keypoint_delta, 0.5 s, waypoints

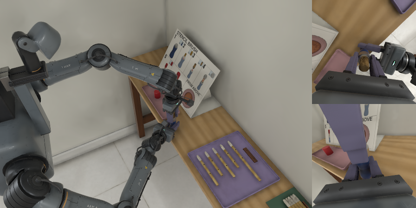R 28 1123 926, 52 26 81, 84 0 -54, 33. L 22 1068 917, 0 100 0, -55 0 -83, 35. Base. Camera 1160, -4 73 69, 100 6 0

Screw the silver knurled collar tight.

R500500501528501481473501516 L500499500489500527511500473 B500500500
